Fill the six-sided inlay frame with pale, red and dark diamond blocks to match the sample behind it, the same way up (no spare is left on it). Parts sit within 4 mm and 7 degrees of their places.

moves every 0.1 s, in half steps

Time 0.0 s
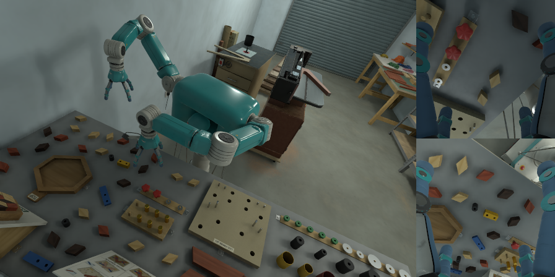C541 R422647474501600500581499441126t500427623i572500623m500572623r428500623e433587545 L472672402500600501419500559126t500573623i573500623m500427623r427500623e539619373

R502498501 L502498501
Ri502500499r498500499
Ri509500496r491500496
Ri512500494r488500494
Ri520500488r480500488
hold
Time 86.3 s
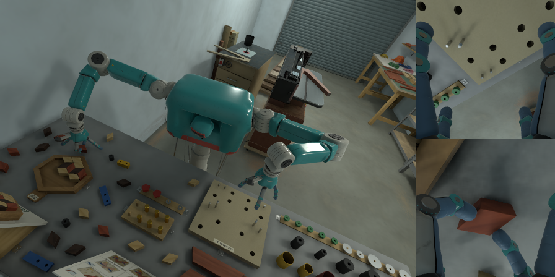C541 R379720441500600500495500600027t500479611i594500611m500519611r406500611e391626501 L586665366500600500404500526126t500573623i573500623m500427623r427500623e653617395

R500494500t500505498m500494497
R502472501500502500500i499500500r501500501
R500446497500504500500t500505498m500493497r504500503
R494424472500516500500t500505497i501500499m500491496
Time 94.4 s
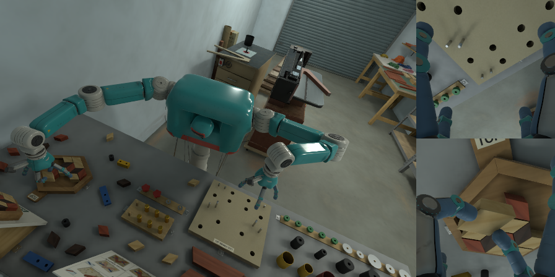C541 R372701382500600500489500599027t500479612i582500618m500520611r417500618e399643450 L586665366500600500404500526126t500573623i573500623m500427623r427500623e653617395

R432538546500494500500i496500502m500483490r505500503
R463544525t500512492m500482489r505500502
R488530509i497500501r504500502
R498508503i497500501m500482488
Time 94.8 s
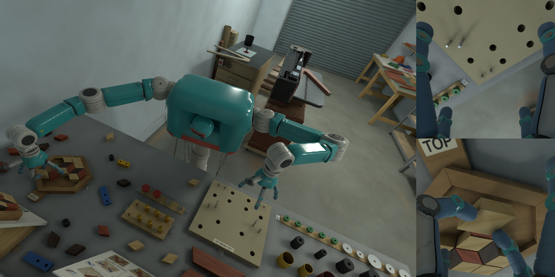C541 R362710388501600500487500599026t500479612i578500621m500519612r423500621e399647450 L586665366500600500404500526126t500573623i573500623m500427623r427500623e653617395

hold
hold
Ri507500497r493500496
Ri510500494r490500494
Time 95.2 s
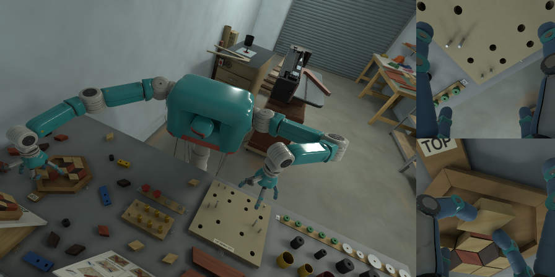C541 R362710388500600500487500599026t500479612i577500621m500519612r423500621e399647450 L586665366500600500404500526126t500573623i573500623m500427623r427500623e653617395

Ri510500494r490500494
Ri510500494r490500494
Ri510500493r490500493
Ri509500493r491500493
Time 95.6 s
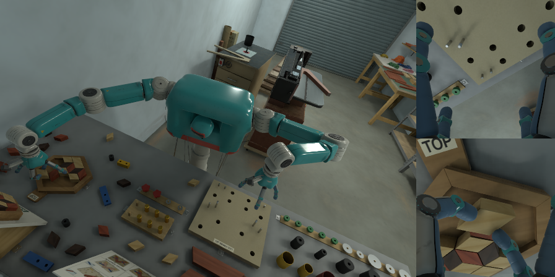C541 R362710388500600500487500599026t500479612i590500614m500519612r411500614e399647450 L586665366500600500404500526126t500573623i573500623m500427623r427500623e653617395

Rr493500494
Ri506500494r494500494
hold
hold
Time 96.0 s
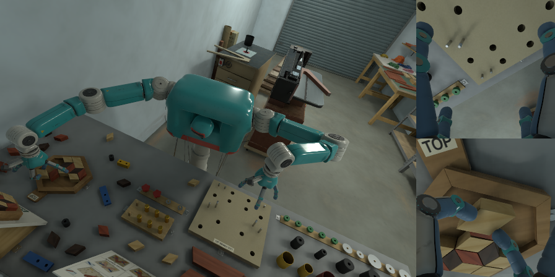C541 R362710388500600500487500599026t500479612i596500608m500519612r404500608e399647450 L586665366500600500404500526126t500573623i573500623m500427623r427500623e653617395

R499500502
R498502503
R499504502
R500506503
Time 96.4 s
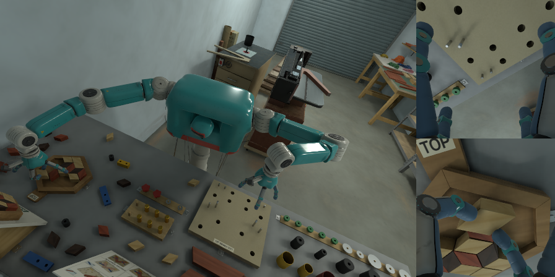C541 R361711388500600500487500599026t500479612i596500608m500519612r405500608e399647450 L586665366500600500404500526126t500573623i573500623m500427623r427500623e653617395

R502508504
R504506505
R506504505
R506506505
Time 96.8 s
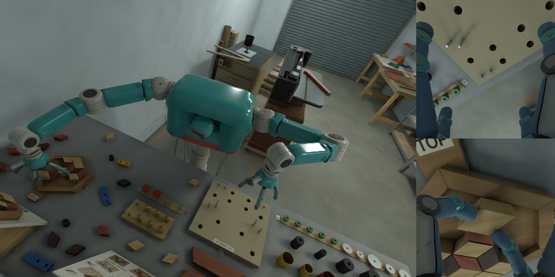C541 R362713389500600500487500599026t500479612i596500608m500519612r405500608e399648451 L586665366500600500404500526126t500573623i573500623m500427623r427500623e653617395

R504506505
R500506503
R500508500
R500508500
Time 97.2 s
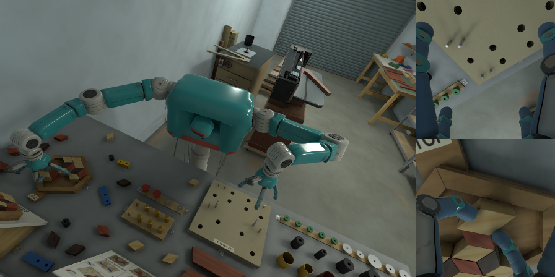C541 R363715389500600500487500599026t500479612i596500608m500519612r405500608e399649451 L586665366500600500404500526126t500573623i573500623m500427623r427500623e653617395

R499508502
R499506502
hold
hold
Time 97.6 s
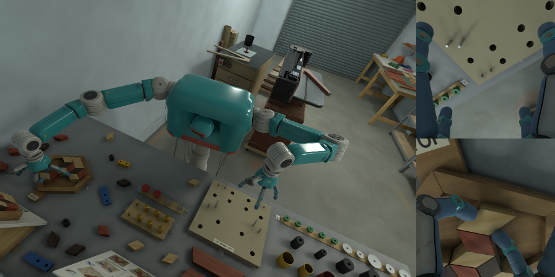C541 R362717389500600500487500599026t500479612i596500608m500519612r405500608e399650451 L586665366500600500404500526126t500573623i573500623m500427623r427500623e653617395

hold
R500498503t500507496i501500499m500489494r498500499
Rt500501500i501500500m500499500r499500500
Rt500499500i501500500m500501500r501500501
Rt500497500i499500500m500503500r501500501
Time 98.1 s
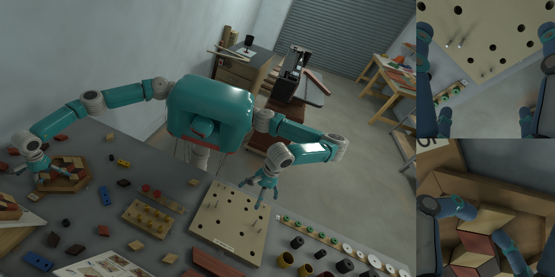C541 R362717389500600500487500599027t500479612i597500607m500519612r403500608e399650451 L586665366500600500404500526126t500573623i573500623m500427623r427500623e653617395

Rt500495500i500500499m500505500r500500499
R502494501t500494500i499500500m500507500r501500500
R500480503500498500500r500500501
R495466509500494500500t500498499i501500500
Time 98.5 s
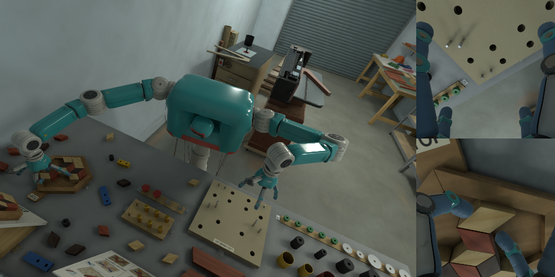C541 R362715389500600500486500599038t500473612i595500609m500525612r405500608e399649451 L586665366500600500404500526126t500573623i573500623m500427623r427500623e653617395

R476460537500472500500r500500501
R457464565500448500500r500500501
R449476579500434500500
R452490579500428500500
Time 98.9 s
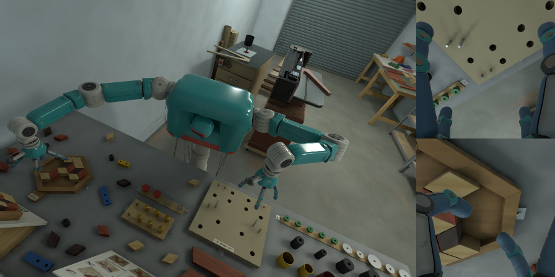C541 R354709401500600500454500589040t500473611i596500608m500527612r404500609e394645461 L586665366500600500404500526126t500573623i573500623m500427623r427500623e653617395

R453496577500426500500r499500499
R454498573500424500500
R451498573500424500500
R451500576502426501500
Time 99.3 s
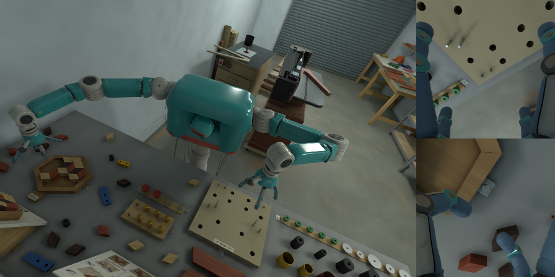C541 R344709417500600500413500550041t500473611i596500608m500527612r405500610e391644472 L586665366500600500404500526126t500573623i573500623m500427623r427500623e653617395

R451510581502428501500
R449524579500432500500
R463538558500454500500
R481544531502478501500
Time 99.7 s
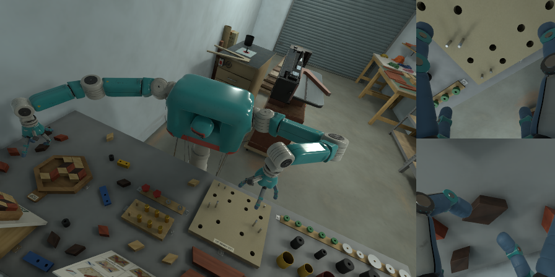C541 R333714433500600500400500506041t500473611i596500609m500527612r405500610e390646476 L586665366500600500404500526126t500573623i573500623m500427623r427500623e653617395

R494528511502492501500
R498508503
R500498503500500500500
hold
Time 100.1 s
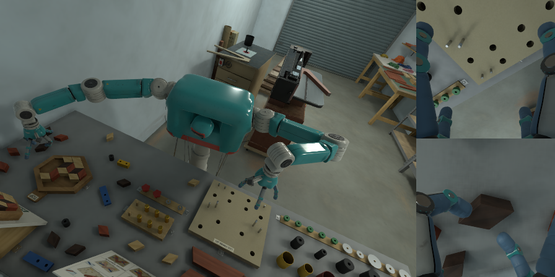C541 R332718434500600500400500503041t500473611i596500609m500527612r405500610e391649475 L586665366500600500404500526126t500573623i573500623m500427623r427500623e653617395

hold
R500508500t500505500m500495499
R500516500500502500500m500494499
Rt500505500
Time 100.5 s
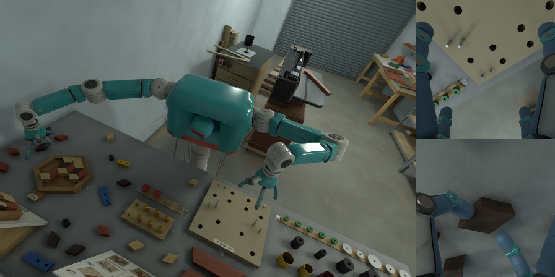C541 R333720434500600500400500503034t500476611i596500609m500524611r405500610e391650474 L586665366500600500404500526126t500573623i573500623m500427623r427500623e653617395

R502502501t500504500m500495500
R502498501m500495500
Rt500503500m500498500
Rt500500499m500496498r499500499
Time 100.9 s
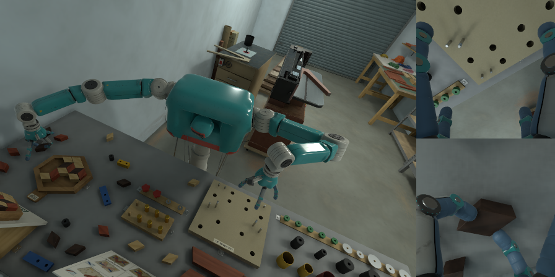C541 R333721434500600500400500504028t500479611i596500609m500520612r405500610e391650474 L586665366500600500404500526126t500573623i573500623m500427623r427500623e653617395

R499494502t500501498i497500503m500495497r501500500
R500474503t500503498i496500504m500493497r502500501
R504450498
R516428482500506500500t500505498m500494497r501500500
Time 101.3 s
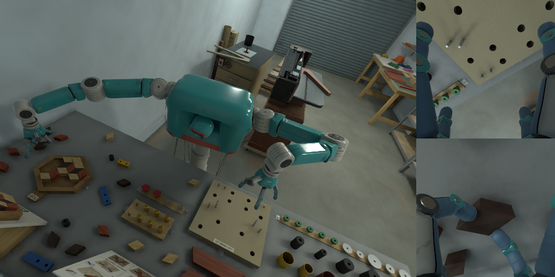C541 R333716434500600500400500504027t500479611i593500611m500519611r409500613e390647476 L586665366500600500404500526126t500573623i573500623m500427623r427500623e653617395

R532418462500510500500t500506497m500493496
R550440438500518500500i498500501m500491496r499500499
R562468419498524499500t500507497i498500502m500490495
R568488411498526499500t500507496i497500502m500489494r498500499
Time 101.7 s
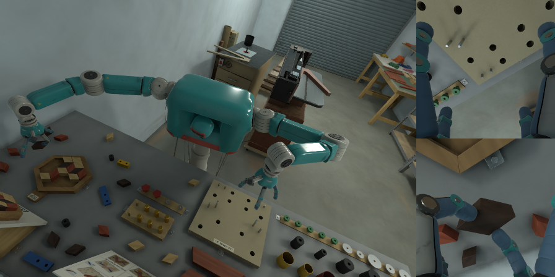C541 R343703421500600500401500516027t500479611i591500613m500519612r412500616e390640476 L586665366500600500404500526126t500573623i573500623m500427623r427500623e653617395

R569498410500528500500t500508496i495500503m500488493r499500499
R570506412500526500500t500509495i496500503m500487492
R565514419498522499500i495500503m500486491
R543526445498514499500t500510494i494500503m500485491r503500502
